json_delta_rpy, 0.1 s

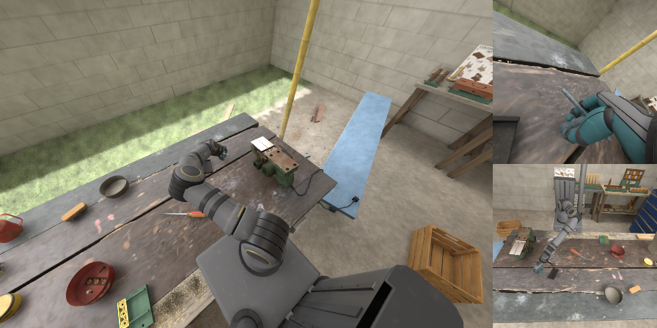R 584 -171 827, 0 0 -100, 45 -89 0, 12, tips 13 27 105, 20 51 105, 5 52 105. Base. Head -38 52. Camera -1 112 1560, 49 -39 -78, -62 -78 0

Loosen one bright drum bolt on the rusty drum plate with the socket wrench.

{"arm": {"grip": 0.04, "thumb": {"thumb_x": 0.0, "thumb_y": 1.1, "thumb_z": 0.0}, "index": {"index_x": 0.0, "index_y": -1.1, "index_z": 0.0}, "middle": {"middle_x": 0.0, "middle_y": -1.1, "middle_z": 0.0}}}
